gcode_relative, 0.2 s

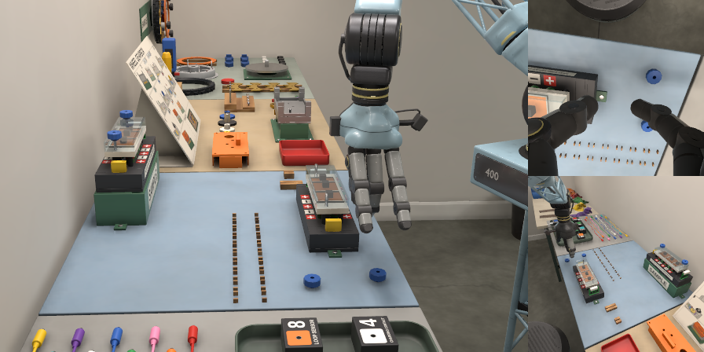R 469 -44 119, 0 0 -100, 26 97 0, 38, tips 0 -34 175, 30 124 158, 0 28 177, -30 120 161. Camera 1043 862 558, -37 -86 -35, -92 39 0

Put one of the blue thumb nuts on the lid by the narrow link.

G91 G1 X2.5 Y27.2 Z-13.7 A-0.1 B0.1 C16.7 S30.1
M100 (thumb) 0.0 6.2 -1.4
M100 (index) 0.0 -2.6 3.6
M100 (middle) 0.0 -10.3 -3.0
M100 (ring) 0.0 -3.4 3.0
